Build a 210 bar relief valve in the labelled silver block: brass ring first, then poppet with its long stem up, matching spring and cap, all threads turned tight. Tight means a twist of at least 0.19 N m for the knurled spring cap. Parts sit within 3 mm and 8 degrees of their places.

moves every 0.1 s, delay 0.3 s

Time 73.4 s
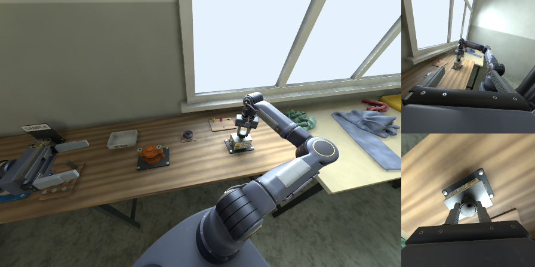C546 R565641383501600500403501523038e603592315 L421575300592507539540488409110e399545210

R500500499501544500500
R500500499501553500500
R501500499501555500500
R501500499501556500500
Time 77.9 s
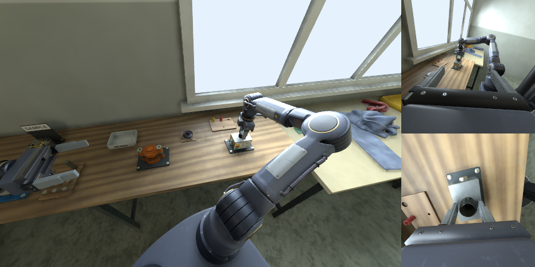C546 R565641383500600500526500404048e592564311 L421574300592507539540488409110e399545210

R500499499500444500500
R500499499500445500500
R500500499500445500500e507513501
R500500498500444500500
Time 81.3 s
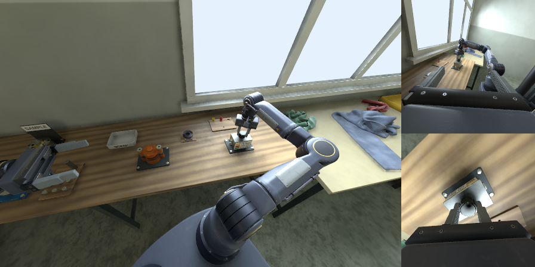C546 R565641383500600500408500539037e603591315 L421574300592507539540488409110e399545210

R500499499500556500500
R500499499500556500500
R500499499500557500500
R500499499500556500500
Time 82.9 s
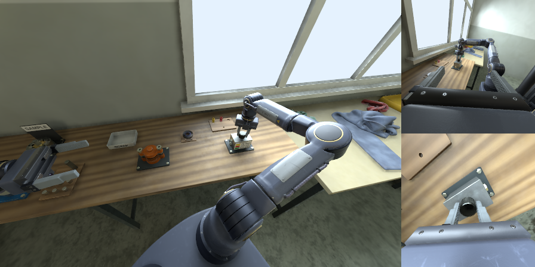C546 R565641383500600500588500452037e595569312 L421575300592507539540488409110e399545210

R500499498500556500500e488485500
R500499498500556500500
R500499499500555500500
R500499499500555500500e488488501
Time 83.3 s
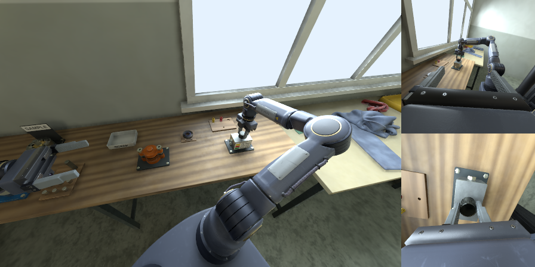C546 R565641383500600500524500403037e590563311 L421575300592507539540488409110e399545210

R500499499500550500500
R500499498500541500500
R501499498500528500500
hold
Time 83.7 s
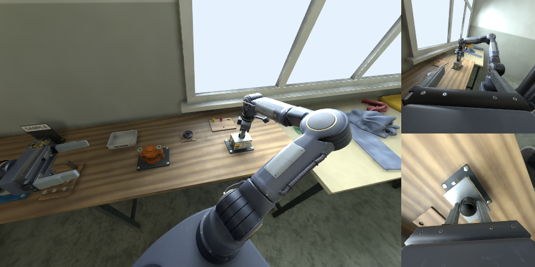C546 R565641383500600500448500414038e586558311 L421575300592507539540488409110e399545210

R500499499500504500500
hold
hold
R500499499500502500525
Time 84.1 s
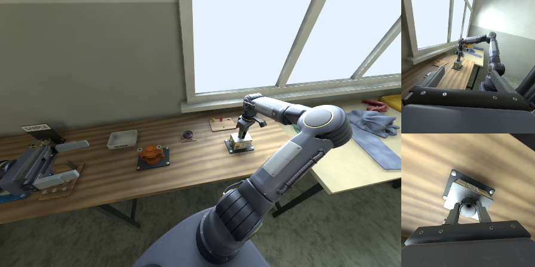C546 R565641383500600500425500434038e585557311 L421575300592507539540488409110e399545210

hold
hold
hold
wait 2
R500496499
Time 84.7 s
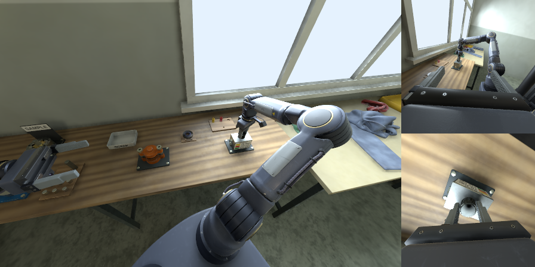C546 R565642383500600500424500435053e585557311 L421575300592507539540488409110e399545210

R500490499
R500479498
R501467498e490486491
R509462494
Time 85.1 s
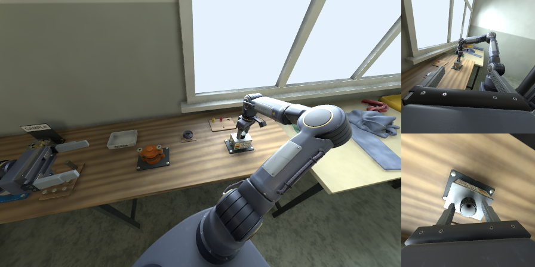C546 R565641383500600500423500436063e584556311 L421575300592507539540488409110e399545210

R522464486
R531472480
R535480478
R529488482
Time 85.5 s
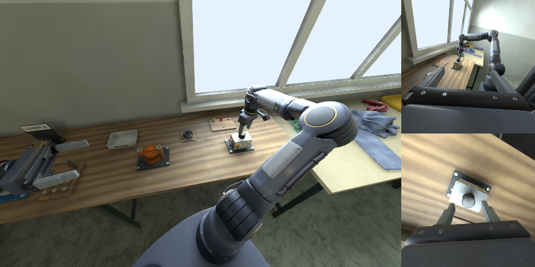C546 R568627381500600500423500436063e581549304 L421575300592507539539488409110e399545210

R521493487
R512495492e494494494
R505498496
hold
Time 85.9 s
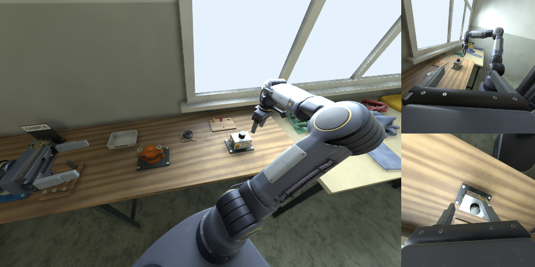C546 R581620374500600500423500436063e578544296 L421575300592507539539488409110e398545211

hold
hold
hold
hold
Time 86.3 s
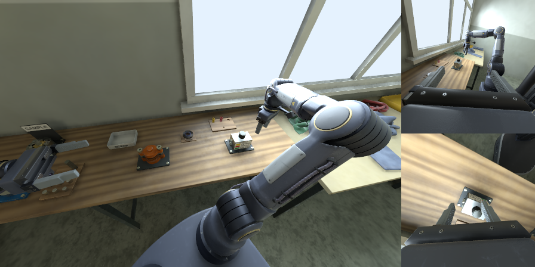C546 R583619372500600500423500436063e577544296 L421575300592507539540488409110e399545210

hold
hold
hold
hold
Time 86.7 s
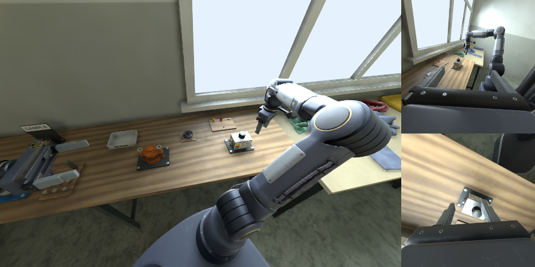C546 R583619372500600500423500436063e577544296 L421575300592507539540488409110e399545210

hold
hold
hold
hold
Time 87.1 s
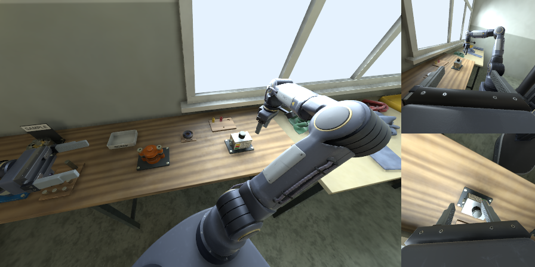C546 R583619372500600500423500436063e577544296 L421575300592507539540488409110e399545210

done
